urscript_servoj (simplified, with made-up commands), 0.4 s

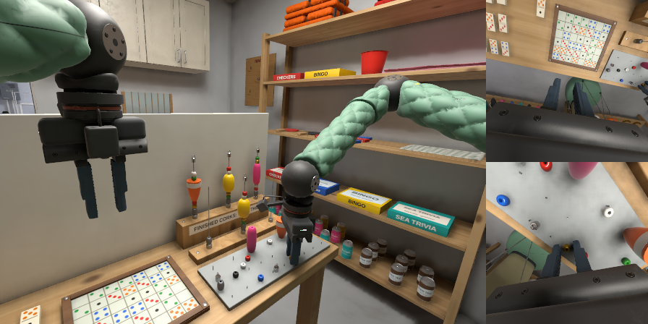R joints 111 25 -118 126 94 -64 39, 546 18 24, 0 0 -100, 85 -53 0, 23. L joints -45 105 62 125 108 -97 51, 568 410 257, 0 0 -100, 5 -100 0, 24. Torso joints 539. Camera 215 438 401, 77 -58 -25, -60 -80 3
right: servoj([1.9311, 0.4295, -2.0521, 2.2066, 1.6454, -1.1179, 0.6762])
right: rq_move(201)
left: servoj([-0.7817, 1.8381, 1.0853, 2.1840, 1.8860, -1.6845, 0.8963])
left: rq_move(199)
set_torso([0.539])

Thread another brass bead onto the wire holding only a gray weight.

right: servoj([1.9386, 0.4322, -2.0429, 2.2070, 1.6600, -1.1262, 0.6705])
right: rq_move(254)
